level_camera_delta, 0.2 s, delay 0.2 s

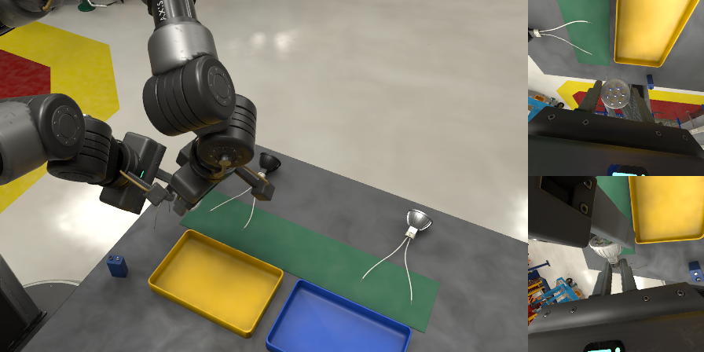R -157 609 540, 38 83 42, -34 54 -77, 16. L -112 600 514, -33 91 25, -59 1 -81, 49. Camera 751, 0 73 68, 100 -1 0

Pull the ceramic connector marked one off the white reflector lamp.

R482507513500499501484 L501499498500500500493
